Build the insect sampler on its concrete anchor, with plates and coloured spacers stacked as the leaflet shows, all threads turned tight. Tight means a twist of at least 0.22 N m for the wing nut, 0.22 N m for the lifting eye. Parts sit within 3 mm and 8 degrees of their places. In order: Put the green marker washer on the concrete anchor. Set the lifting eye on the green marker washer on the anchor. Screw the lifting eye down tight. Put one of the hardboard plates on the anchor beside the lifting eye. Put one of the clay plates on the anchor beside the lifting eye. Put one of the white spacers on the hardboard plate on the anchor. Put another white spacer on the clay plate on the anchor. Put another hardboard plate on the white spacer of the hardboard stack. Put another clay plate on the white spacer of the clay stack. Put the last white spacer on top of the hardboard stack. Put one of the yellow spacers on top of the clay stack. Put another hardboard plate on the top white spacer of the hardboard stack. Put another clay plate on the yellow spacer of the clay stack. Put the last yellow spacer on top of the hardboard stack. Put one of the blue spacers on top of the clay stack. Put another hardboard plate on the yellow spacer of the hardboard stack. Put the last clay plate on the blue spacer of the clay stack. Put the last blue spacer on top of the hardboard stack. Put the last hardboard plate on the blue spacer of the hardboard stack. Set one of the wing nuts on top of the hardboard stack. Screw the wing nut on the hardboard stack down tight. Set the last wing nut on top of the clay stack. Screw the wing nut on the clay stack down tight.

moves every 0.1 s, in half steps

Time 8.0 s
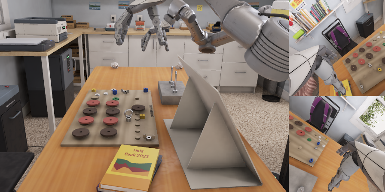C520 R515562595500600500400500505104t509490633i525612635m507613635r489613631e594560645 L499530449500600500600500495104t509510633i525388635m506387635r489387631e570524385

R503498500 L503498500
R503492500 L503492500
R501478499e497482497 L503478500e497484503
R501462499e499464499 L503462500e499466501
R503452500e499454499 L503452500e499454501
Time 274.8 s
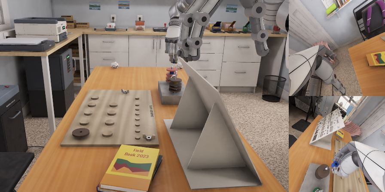C520 R535564546500600500469500405014t516534634i526564635m507564635r489546561e611473601 L531518348500600500596500529104t509510633i525388635m506387635r489387631e619513312

Rt499506498
Rt499506499
Rt499506499
Rt499506499
Rt499506498
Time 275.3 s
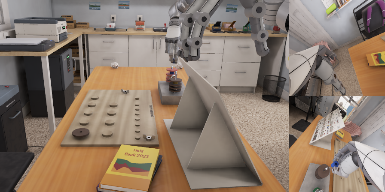C520 R535564546500600500469500405014t516534634i526564635m507564635r489546561e611473601 L531518348500600500596500529104t509510633i525388635m506387635r489387631e619513312

R503500500t499506498
Rt499506498
Rt499506498m500498500
Rt499506499
Rt499506499
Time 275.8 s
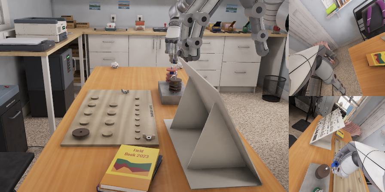C520 R535565546500600500469500405014t516534634i526565635m507564635r489546561e611473601 L531518348500600500596500529104t509510633i525388635m506387635r489387631e619513312

R507508499t499506498
R513520499t499506498
R514526501t499506498
R511524500t499506499
R506522500t499506499
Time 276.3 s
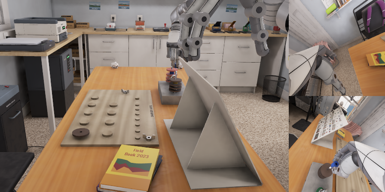C520 R537570546500600500469500405014t516534634i526565635m507564635r489546561e610474601 L531518348500600500596500529104t509510633i525388635m506387635r489387631e619513312

R504520499t499506499
R503516500t499506498
R501510499t499506498
R501508499t499506498
R503506500t499506498
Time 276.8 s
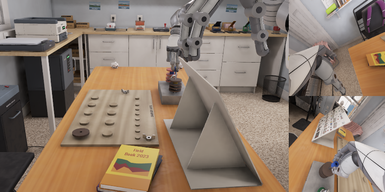C520 R537574546500600500469500405014t516534634i526565635m507564635r489546561e608475601 L531518348500600500596500529104t509510633i525388635m506387635r489387631e619513312

R503502500t499506499
Rt499506499
Rt499506499
Rt499506498
Rt499506498
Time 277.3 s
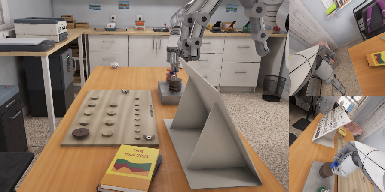C520 R537574546500600500469500405014t516534634i526565635m507564635r489546561e607475601 L531518348500600500596500529104t509510633i525388635m506387635r489387631e619513312

R501506499t499506498i500497499
R503514500t499506498
R503520500t499506499
R503524500t499505499
R501528499t499505499
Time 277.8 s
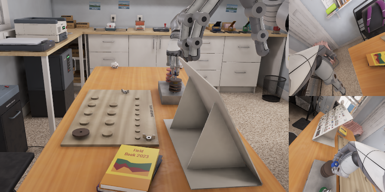C520 R537580546500600500469500405014t516534634i526565635m507564635r489546561e605476601 L531518348500600500596500529104t509510633i525388635m506387635r489387631e619513312

R501528499t499505498
R503520500t499505498
R503512500t499504499
Rt500501500i500499500m500499500
Rt500500501i500501500m500501500
